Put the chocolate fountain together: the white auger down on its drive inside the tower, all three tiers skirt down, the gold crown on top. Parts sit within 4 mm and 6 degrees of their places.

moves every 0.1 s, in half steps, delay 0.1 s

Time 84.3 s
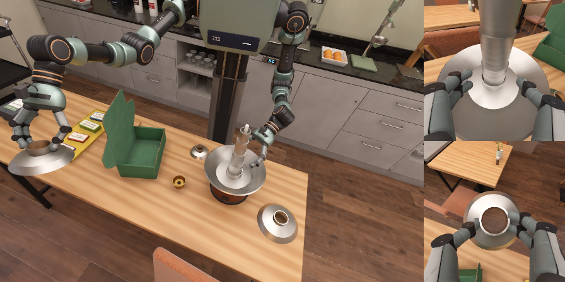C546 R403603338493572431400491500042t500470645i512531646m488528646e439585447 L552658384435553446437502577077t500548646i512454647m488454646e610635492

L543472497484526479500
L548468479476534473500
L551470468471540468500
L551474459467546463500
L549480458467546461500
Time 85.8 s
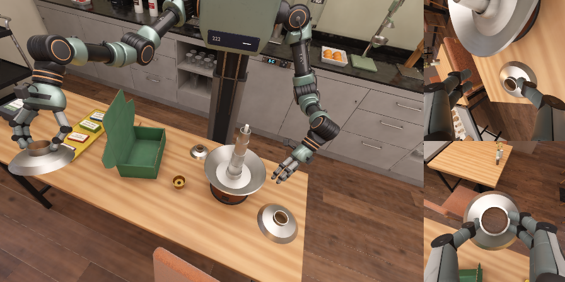C546 R403603337493572431400491500042t500470645i512531646m488528646e439585447 L583660356454579460571560537078t500548646i512453647m488454646e623625457

L518542474476534457500
L520544474480534456500
L518546474484534455500
L515544471486534456500
L513542470491532457500
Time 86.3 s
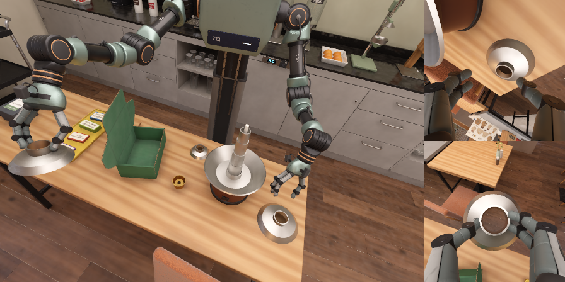C546 R403603337493572431400491500042t500470645i512531646m488528646e439585447 L588673348474587458596529500078t500548646i512453647m488454646e612626452

L511536472492526463500
L508528477494520470500
L505516486497512480500
L501504496500506492500
hold
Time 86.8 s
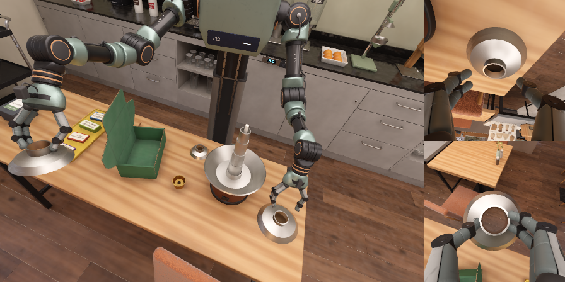C546 R403603337493572431400491500042t500470645i512531646m488528646e439585447 L590680342487590457598506483078t500548646i512453647m488454646e605624447

hold
hold
hold
L498516494498498501500t500495500i500505500m500505500
L496534486
L496538485i500505500m500505500
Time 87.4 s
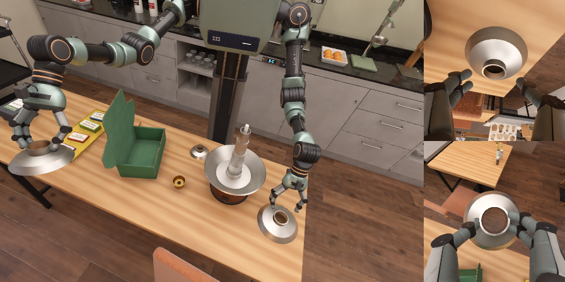C546 R403603337493572431400491500042t500470645i512531646m488528646e439585447 L590684340488589457598506483072t500545646i512456647m488456646e604624445

L496536485t500500499i500501500m500501500
L494534485t500495500i500504500m500504500
L497528488t500498500i500502500m500501500
L498514494t500495500i500504500m500504500
Lt500501500i500501500m500500501
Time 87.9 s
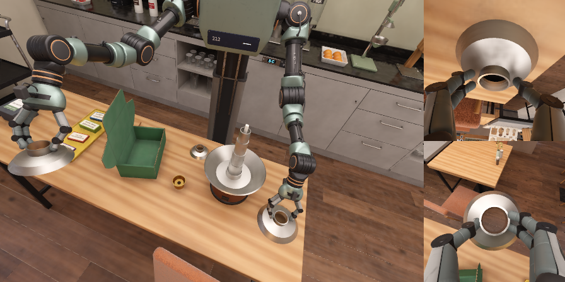C546 R403603337493572431400491500042t500470645i512531646m488528646e439585447 L588693336488589457598506483064t500541645i512460647m488460646e600620439

Lt500501500m500499500
Lt500496500i500504500m500504500
Li500505500
Li500505500m500505500
Lt500495500i500505500m500505500
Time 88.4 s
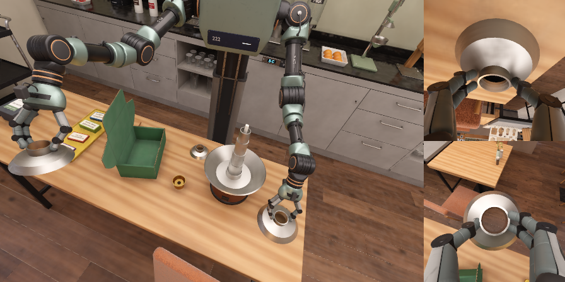C546 R403603337493572431400491500042t500470645i512531646m488528646e439585447 L588693336488589457598506483056t500537645i512464647m488464647e600620439

Lt500495500i500505500m500505500
Lt500500501i500505500m500505500
Lt500501500i500505500m500499500
Li500505500
Li500505500m500499500
Li500506500
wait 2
Lt500495499i500504499m500504499
Lt500484497i500512497m500512498
Lt500475493i500520494m500519496
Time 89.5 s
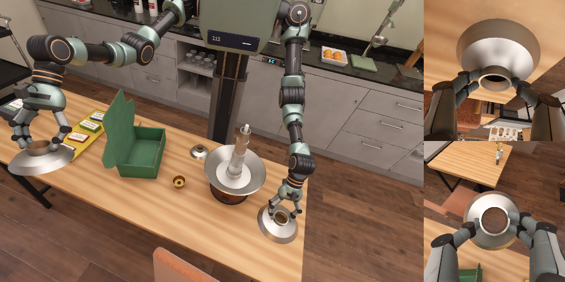C546 R403603337493572431400491500042t500470645i512531646m488528646e439585447 L588692336487589457598506483051t500536645i512469647m488467646e600620439

Lt500473492i500522493m500519495
L503494503t500473492i500523494m500520495
L503474503m500520495
L502448501496500499500
L506422500485500504500
L511406503475500507500
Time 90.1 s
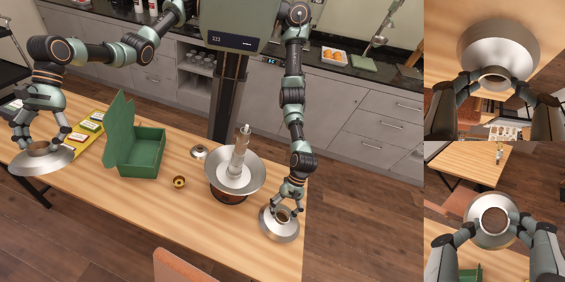C546 R403603337493572431400491500042t500470645i512531646m488528646e439585447 L589685336487588455598506483049t500535645i512470647m488468646e603623443

Rt500524493i500477493m500480494 L518396504469500508500
L519392501469500508500
L518392499479500508500
L518388497487500506500
L518388497492502502500
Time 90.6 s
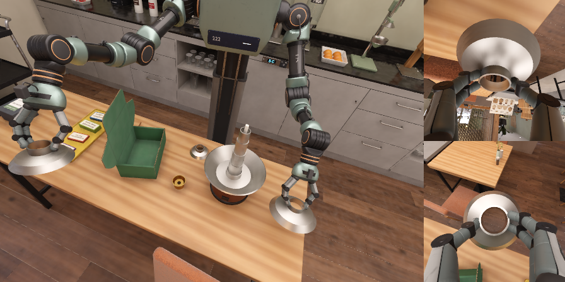C546 R403603337493572431400491500043t500469645i512530646m488527646e439585447 L593657336482575436598509482049t500535645i512470647m488468646e616625452

L516396498
L514412498496500501500
L511438501
L507464502
hold
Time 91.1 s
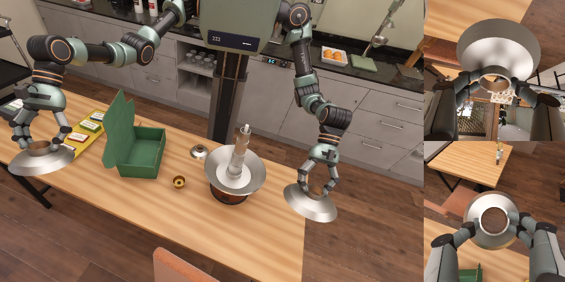C546 R403603337493572431400491500043t500469645i512530646m488527646e439585447 L597635335481572433598509481049t500535645i512470647m488468646e622620448

hold
hold
B497498502
B490491508
B479480516
B469471523
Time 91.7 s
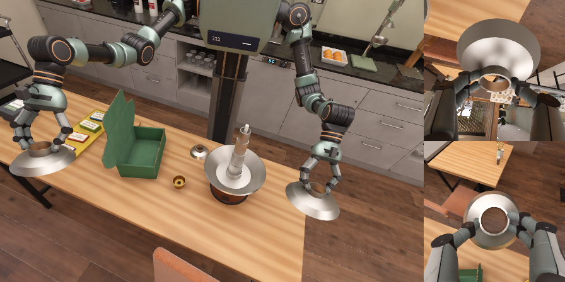C546 R405604337494572431400490499043t500469645i512530646m488527646e438585450 L599636338482573434598509483049t500535645i512470647m488468646e621620455

B462464529
B460460532
B459459533
B462463530
B468470525
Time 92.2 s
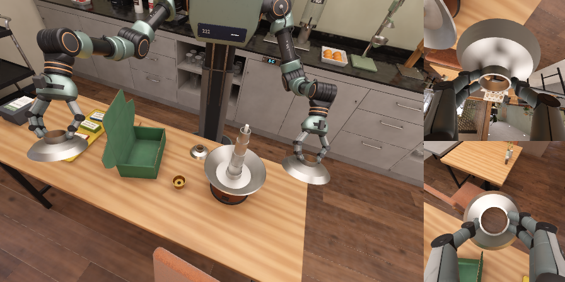C546 R409603349502572430401491488043t500469645i512530646m488527646e430585463 L601634372490572432599509494049t500535645i512470647m488468646e611620489

B477478518
B488488510
hold
hold
hold
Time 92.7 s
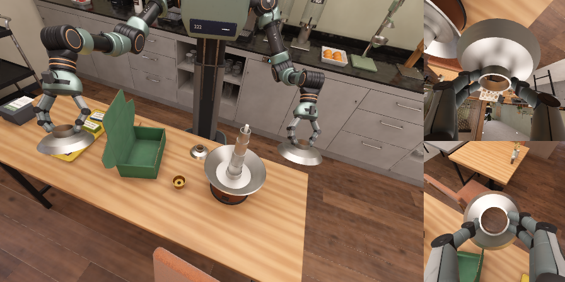C546 R410603352505572431402491483043t500469645i512530646m488527646e427584466 L601634384493572431600509499049t500535645i512470647m488468646e606620498

hold
hold
hold
L499496504
hold
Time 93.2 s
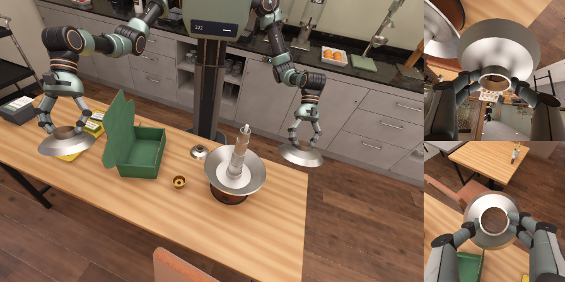C546 R410603353505572431402491483043t500469645i512530646m488527646e427585467 L602634384493572431600509498049t500535645i512470647m488468646e607620499

hold
hold
hold
hold
hold
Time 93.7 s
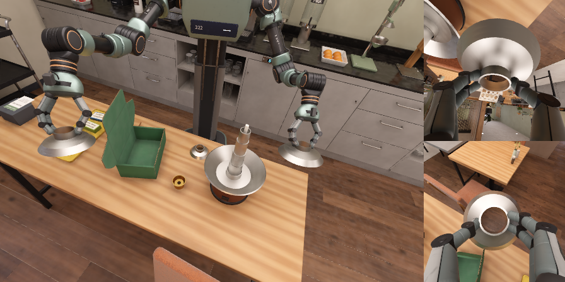C546 R411603352505572431402491483043t500469645i512530646m488527646e427585467 L602635383493572431600509498049t500535645i512470647m488468646e607620499

hold
hold
L482472501508500500500
L460444498514500498500
L447420494518500497500
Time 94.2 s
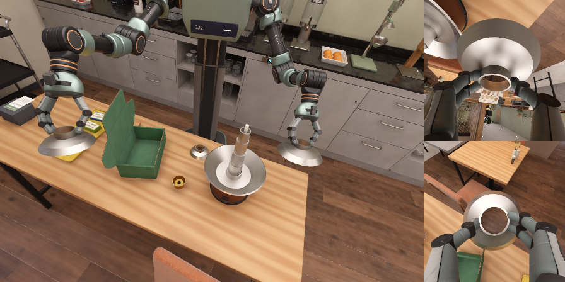C546 R411603352505572431402490483043t500469645i512530646m488527646e427585467 L598629383493576435600508499049t500535645i512470647m488468646e603619494

L440412491520500499500
L439408489518502499500
L441408489514502498500
L443404488508504500500
L443410488504506501500
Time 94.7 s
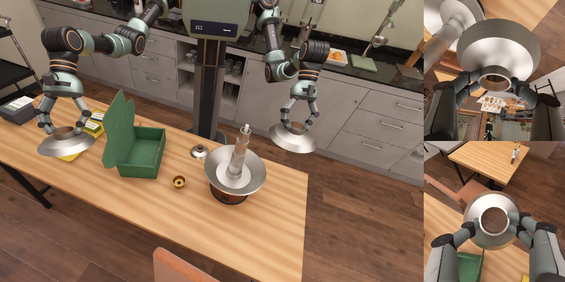C546 R410603352505572431402491483043t500469645i512530646m488527646e427585467 L582606380493585447600507498049t500535645i512470647m488468646e586607473

L438414485498508501500
L434424486496512501500
L431444489496514501500
L427464490496518501500
L420488494501522502500
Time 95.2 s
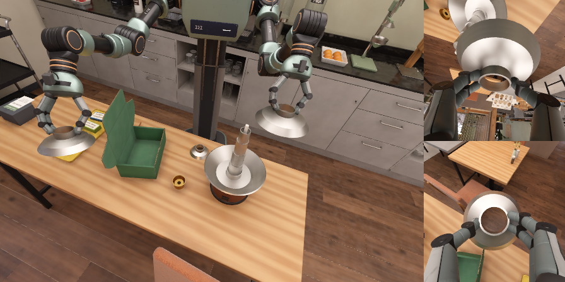C546 R410603352505572431402491483043t500469645i512530646m488527646e427585467 L563589376486584447599508486049t500535645i512470647m488468646e572596464

L415506500504522501500
L416522504510522497500
L425532506513522494500
L450532505513516494500
L476532504509510495500
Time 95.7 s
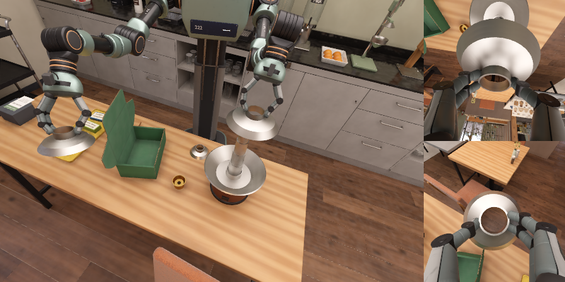C546 R410603352505572431402491483043t500469645i512530646m488527646e427585467 L542595376479589459594507468049t500535645i512470647m488468646e560592463

L495542505
L502556506
L503566503
L503568503
L501572504
